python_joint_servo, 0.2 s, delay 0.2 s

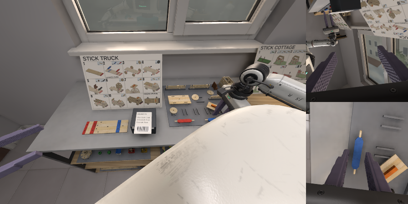R joints 111 126 -113 131 -103 93 -53, 198 -486 43, 0 0 -100, 86 -51 0, 34. L joints 41 67 -56 87 -13 74 -103, 431 196 183, 0 -100 0, 100 0 0, 89. Torso joints 266. Base. Head -33 49. Camera 135 -43 498, 55 -36 -75, -55 -84 0
right.servo_j([1.935, 2.197, -1.978, 2.282, -1.798, 1.625, -0.918])
right.gripper.move(0.034)
left.servo_j([0.707, 1.166, -0.977, 1.523, -0.235, 1.285, -1.806])
left.gripper.move(0.089)
torso.move(0.266)
base.move(0.000, 0.000, 0.000)
head.move(-0.578, 0.850)

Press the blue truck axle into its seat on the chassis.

right.servo_j([1.921, 2.192, -2.023, 2.268, -1.828, 1.574, -0.919])
